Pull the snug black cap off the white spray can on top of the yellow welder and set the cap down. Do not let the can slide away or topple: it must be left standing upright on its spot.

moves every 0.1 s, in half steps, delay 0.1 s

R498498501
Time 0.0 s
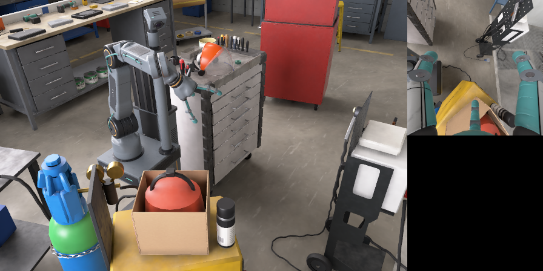C533 R491660551556576533547503412142t500418647i571541647m429541647e407622591

R498494501
R498484501e500488500
R498472501e500472500
R498456500e500456500
R496442499e500448500
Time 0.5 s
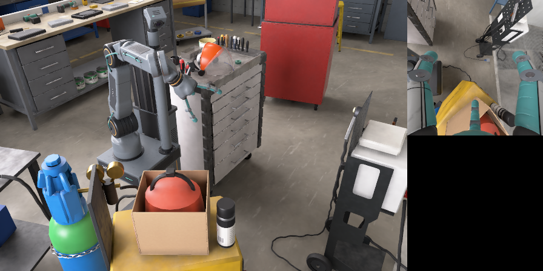C533 R491658551556576533547503412142t500418647i571541647m429541647e407620591

R496432499e500446498
R496436501e500446500
R498440501e500446500
R498444501e500446500
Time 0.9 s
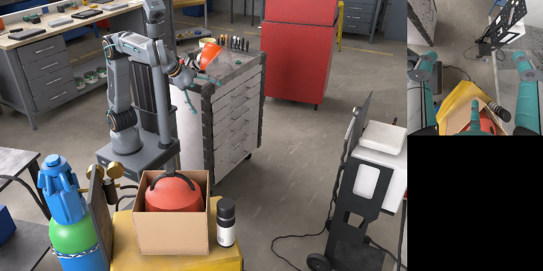C533 R491648551556576532547503412142t500418647i571541647m429541647e407612591

R498442501e500446500
R498444501e500446500
R498444501e500446500
R498444501e500446500
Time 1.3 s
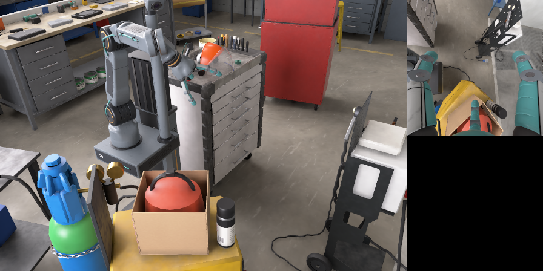C533 R491639551556576532547503412142t500418647i571541647m429541647e407603591

R498446501e500446500
R498446501e500446500
R498444501e500446500
R496444501e500446500
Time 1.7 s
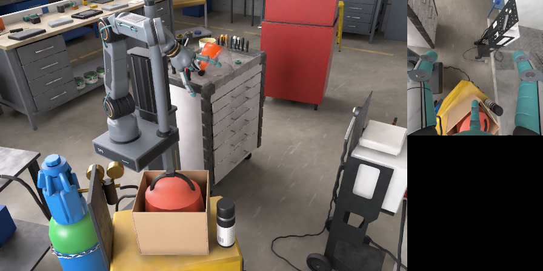C533 R491630551556576533547503412142t500418647i571541647m429541647e407594591

R496448499e500446500
R496456499e498446501
R498470500e500458502
R498484501
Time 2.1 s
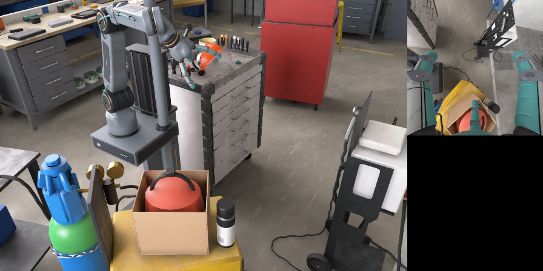C533 R491621551556576533547503412142t500418647i571541647m429541647e407585591

hold
hold
hold
R499504489498500501500t500511500i491495500m509495500
R500516475493502504500t500512500i490494500m510494500
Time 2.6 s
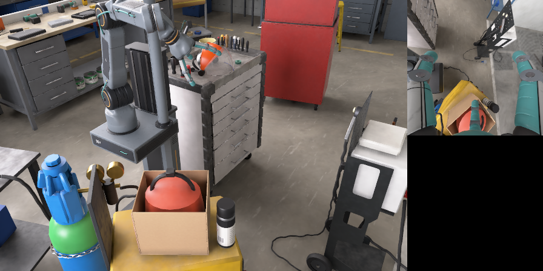C533 R491620551556576532547503412142t500418647i571541647m429541647e407582591

R506538450488502507500t500511500i490495500m510495500
R512556429482504512500t500507499i491495499m509495499
R517572409480504515500t500506500i491495500m509495500
R517578401477504517500t500505500i491494500m509494500
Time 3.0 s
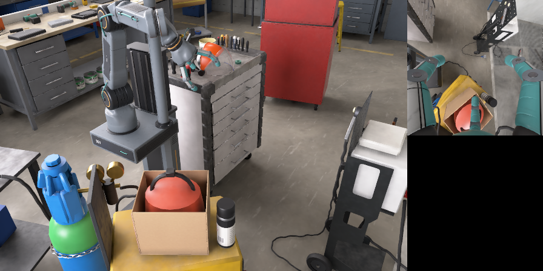C533 R492627542552581526546499411117t500433647i557533647m443533647e410583588

R518582397475506516500t500506500i490494500m510494500
R518582397475506516500t500507500i490494500m510494500
R518584397475506516500t500508500i496498500m504498500
R520584396475506516500t500508500i496498500m504498500
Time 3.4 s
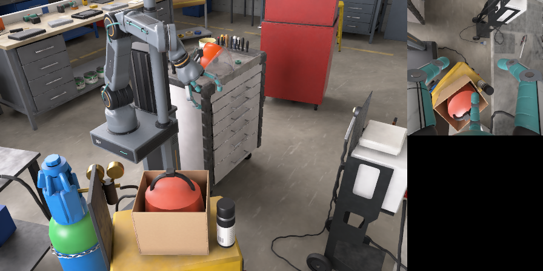C533 R495641525544589514544492410094t500440647i546526647m454526647e417588578

R520584396475504516500t500508500
R520584396473504516500t500499500i494496499m506496499
R520584396473504518500t500510499i481489496m519489496
R520586396473506518500t500501500i497498500m503498500
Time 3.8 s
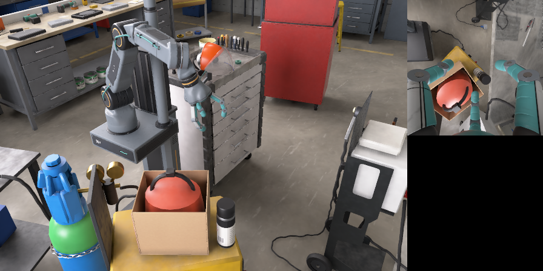C533 R499655507536593501543485411084t500446647i542524646m458524646e425595568

R520586396473506516500t500503500i504503501m496503501
R520586396473506516500i510506502m490506502
R520584396473506516500
R520584396475506516500
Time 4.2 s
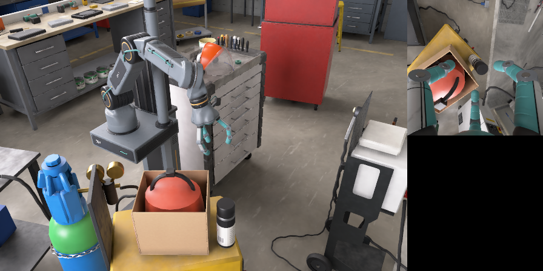C533 R502670489526596487542476413081t500450647i542524647m458524647e434605559

R520584396475506516500
R520586398475504516500
R517586407476504514500
R514586421478504513500
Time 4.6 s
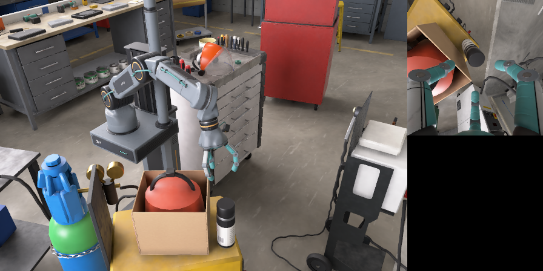C533 R505684471516595474543470415083t500450647i543525647m457525647e443620549

R509572447
R506554468490502506500
R502530486
R499514496
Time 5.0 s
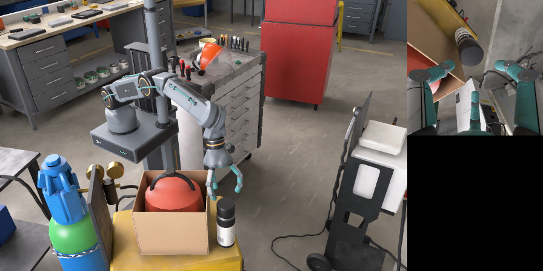C533 R507696462510594466543465417083t500450647i543525647m457525647e448633543

hold
hold
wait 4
R497496503
hold
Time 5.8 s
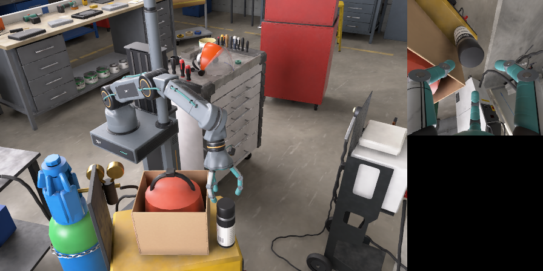C533 R507697462510593465543465417083t500450647i543525647m457525647e449634543

hold
hold
R501506502
R507516504500498500500
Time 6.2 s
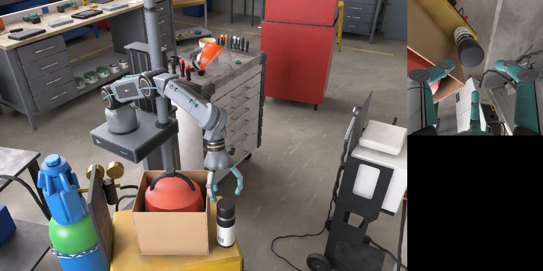C533 R507697462510593465543465417083t500450647i543525647m457525647e449634543

R513534507
R515548508
R511562507500498498500
R507568504t500501500i499499500m501499500
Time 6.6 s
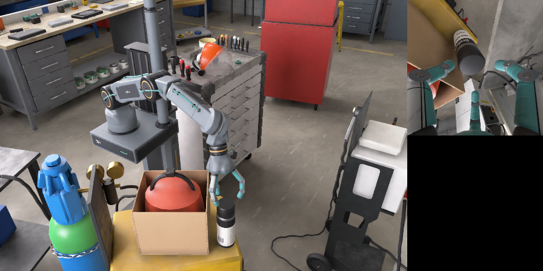C533 R509703463510593466544465417083t500450647i543525647m457525647e450636543

R501570502t500505499i494497499m506497499
R500568502t500505500i496498500m504498500
R498554501t500506499i493496499m507496499
R498540501t500513498i485491497m515491497
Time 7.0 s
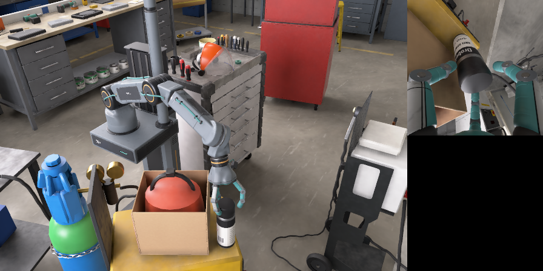C533 R510715463511593466544465417075t500454646i539523646m461523646e452639542

R498522501t500509500i492495500m508495500
R498512501t500508501i499499501m500500501
Rt500506500i493495499m510493498
Rt500515496i480488493m523485492
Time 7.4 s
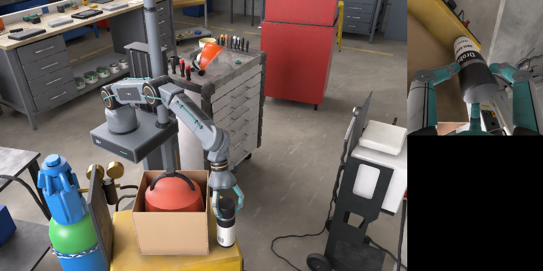C533 R509719463511593466544465417063t500461647i533520647m465522647e452641542

Rt500521492i471483486m532480485
Ri472484487m530481486
Rt500521493i473485488
Rm529481487
R498500500498500500500
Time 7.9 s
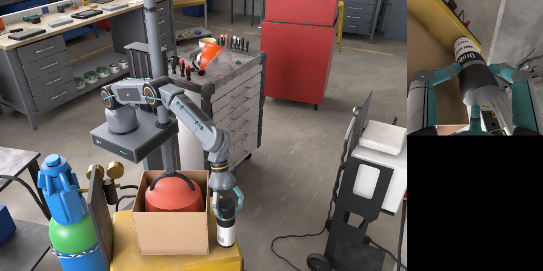C533 R510719463511594466544465417059t500462646i531518646m467520646e452641542

R498502501496500499500
R498504501492500498500
R497508503488500497500
R497510503486500497500m529480487
R497510505483500496500m528480487
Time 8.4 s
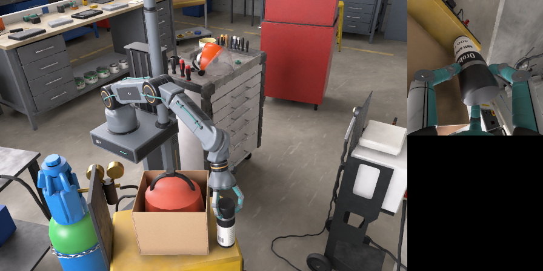C533 R509720463511593464544463418059t500462645i530519646m467521646e452640542

R497512505481500495500t500520494
R497512505479500493500t500519495
R497512503479500493500m529479486
R497510503481500493500i477483489m527479487
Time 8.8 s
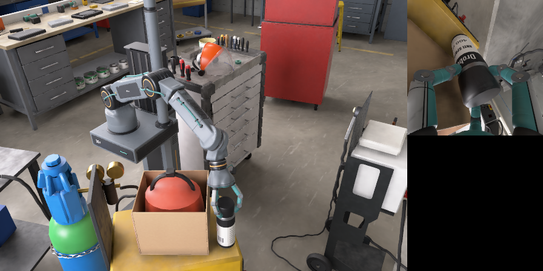C533 R509720464513589456543455422057t500464644i528520645m467521646e451634545

R498510501483500496500
R499510498
R499510496
hold
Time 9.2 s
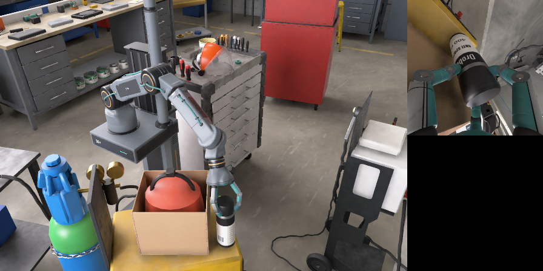C533 R509720465515586450542449425058t500463644i528521646m467522647e451631547

Rm527477486
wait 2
R498506493
R498504493t500517497i480482490m525478487
R498502491t500513498i484485493m520480490
R498500491t500510499i488489496m517487494
R498498491t500504499i495496498m506494498
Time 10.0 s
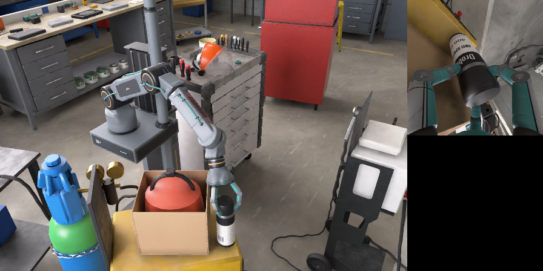C533 R509720466515585450542449425059t500462645i528520646m467521647e451631547

R498494493t500501500i500501500m500501500
R497492495
R497488495t500501500i500501500m500501500
R498486500t500499500i502501500m499500500
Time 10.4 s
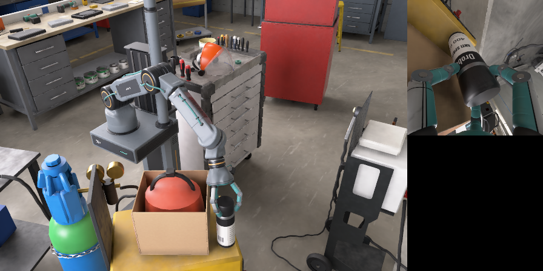C533 R509720465515585449542448426063t500460645i530522646m465524647e451630548

R499486498t500495500i508503500m495501499
R499480496506500501500t500493501i510502500m494500499
R500476492516500504500i510501500m495499499
R501474488523500506500t500499501i505499500m498499500
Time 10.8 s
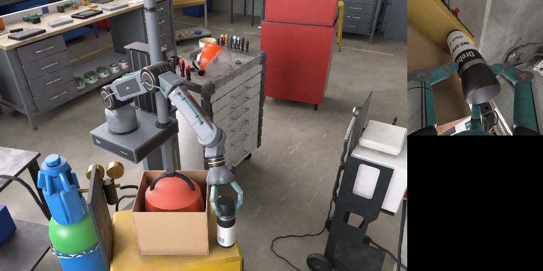C533 R509718464515584449542447426073t500455645i536524646m461525647e451630548

R503476488525500506500t500505501i496496500m504497500
R504482493521498505500t500512500i490494500m510494500
R502488499517498504500t500512500i490494500m510494500
R500492500512500503500t500503500i496498500m504498500
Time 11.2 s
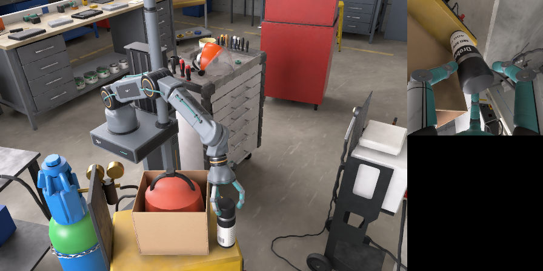C533 R510714462512591460543459420069t500458646i537521646m463522647e451635544

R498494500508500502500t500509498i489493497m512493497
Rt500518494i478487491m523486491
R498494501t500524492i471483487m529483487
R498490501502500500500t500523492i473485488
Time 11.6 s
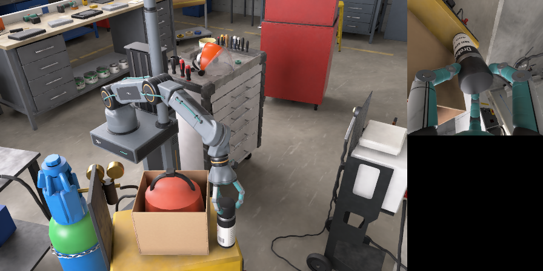C533 R510713462511593465544464418057t500462646i531518646m468518646e452639542

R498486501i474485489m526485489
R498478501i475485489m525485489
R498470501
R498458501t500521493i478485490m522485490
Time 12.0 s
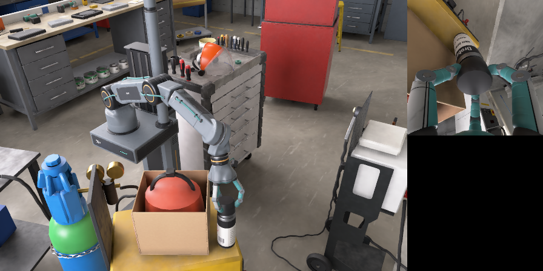C533 R510712462510593466545465418054t500463646i529517645m470518645e452639542

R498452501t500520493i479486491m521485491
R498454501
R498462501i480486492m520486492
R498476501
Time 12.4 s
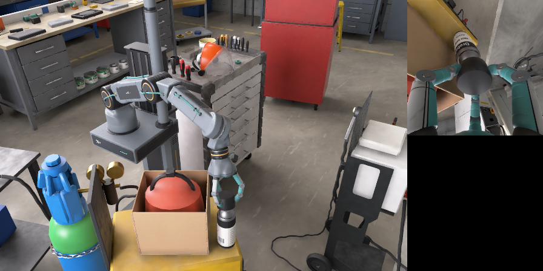C533 R510705462510593466545465418054t500463646i529517645m470518645e451638543

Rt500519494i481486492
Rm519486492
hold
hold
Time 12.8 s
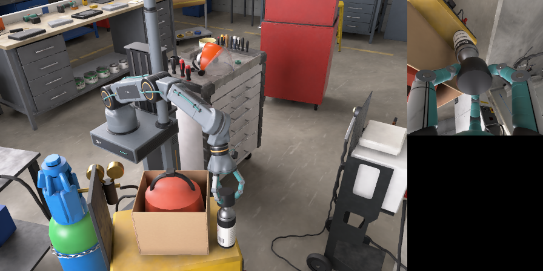C533 R510702462510593466544465418054t500463646i529517645m470518645e451637543

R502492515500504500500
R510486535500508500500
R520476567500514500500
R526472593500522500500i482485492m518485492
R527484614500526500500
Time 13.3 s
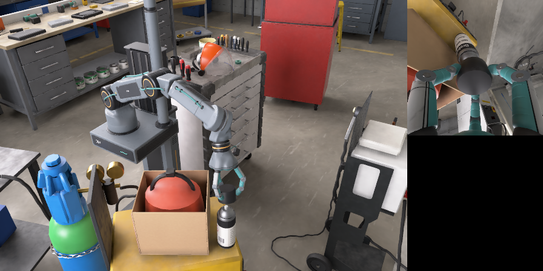C533 R511700467509593465541465416054t500463646i529517645m470518645e452633546

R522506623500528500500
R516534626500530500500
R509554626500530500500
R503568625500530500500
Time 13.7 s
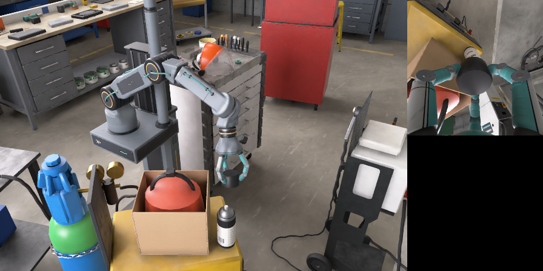C533 R516701486504593464528465411054t500463646i529517645m470517645e454623558

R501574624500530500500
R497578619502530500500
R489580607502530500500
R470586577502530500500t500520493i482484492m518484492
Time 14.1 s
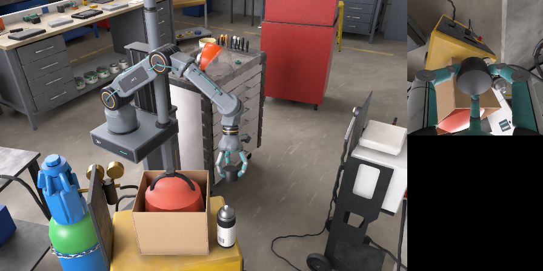C533 R516713506497593464512464407054t500463646i529517645m470517645e458619567

R451594545500530498500
R433602514500530498500
R422608497500530500500
R430612491500524500500t500522492i481484491m519484491
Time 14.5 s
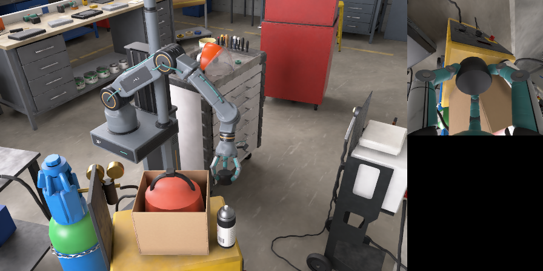C533 R510728516491593465496464407054t500462646i529516645m470517645e461621570

R447610491500518500500
R468594496
R482572498
R492548500t500524492i481483491m520483491
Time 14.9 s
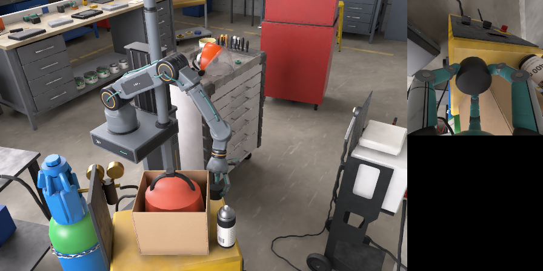C533 R501746515487593466485465408054t500462646i529516645m470516645e464629564

R496530499
R498518500
R500514500t500522493
R500514500
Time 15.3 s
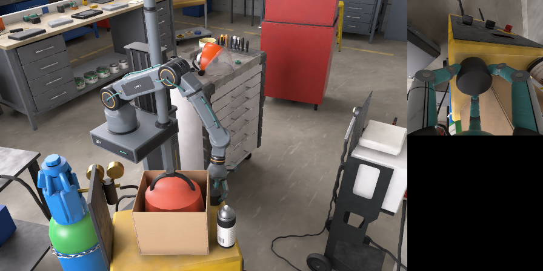C533 R500752515487593466484465408054t500463645i529517645m470517646e465633563

hold
Rt500520494i477486490m525485489
hold
hold
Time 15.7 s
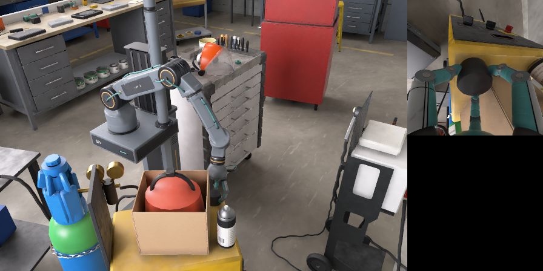C533 R500753515488594467484465408054t500464645i528518645m469519646e465633563

hold
R498506500t500509498i489491496m513491496
Rt500499500i500499500m500499500
R498504500t500497500i502500500m498501500
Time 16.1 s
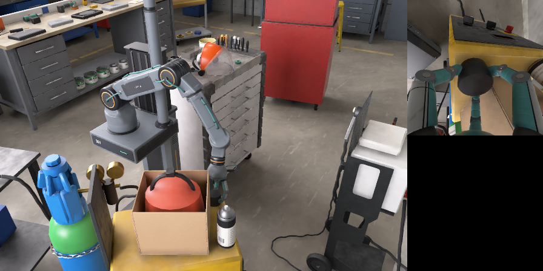C533 R500753515488594467484465407055t500465644i528520645m469520646e465633563

R498500500t500495500i503501500m497501500
R500492502t500493501i508502501m495502500
R500484502t500491502i510502501m494502500
R498476500t500495502i507501501m496501500
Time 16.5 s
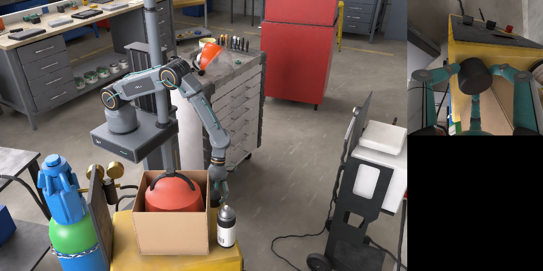C533 R500753515487593466484465408066t500459645i533522646m464522646e466634563

R498466500
R498444501i501500500
R500424506t500494500i506503500m494503500
R504408516t500487500i512506500m488506500
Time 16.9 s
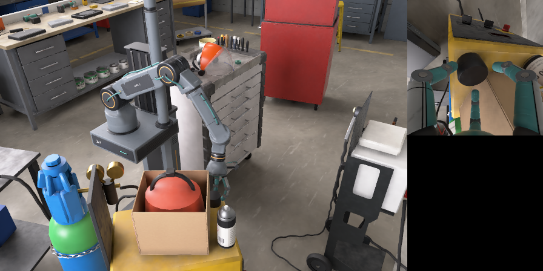C533 R500747515487593466484464408073t500455646i538523646m461523646e464630564

R508402527m489506500
R510404534
R511410538
R509428531
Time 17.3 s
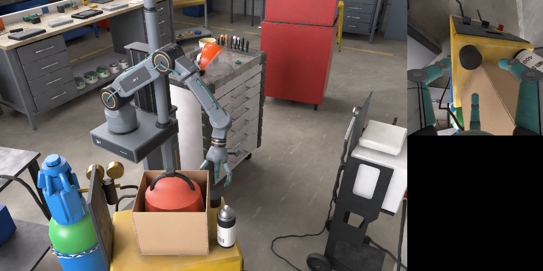C533 R502731519487593466484464408098t500443646i549528646m451529647e460620569

R506448524
R503470513
hold
hold
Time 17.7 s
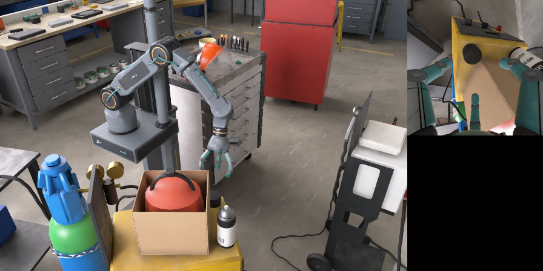C533 R503723523487593466484464408099t500442646i550529646m450529646e458615573

hold
hold
hold
hold
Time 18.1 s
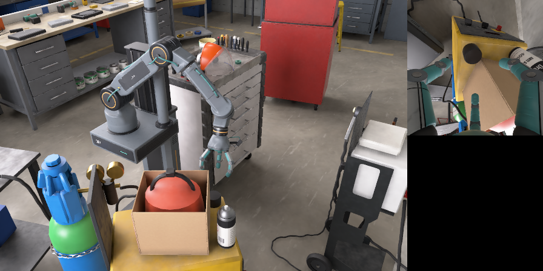C533 R503723523487593466484465408099t500442646i550529646m450529646e458614574

hold
hold
hold
hold
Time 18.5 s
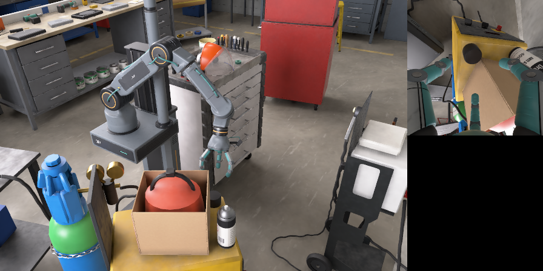C533 R503723523487593466484464408099t500442646i550529646m450529646e458614574

R498498500
done
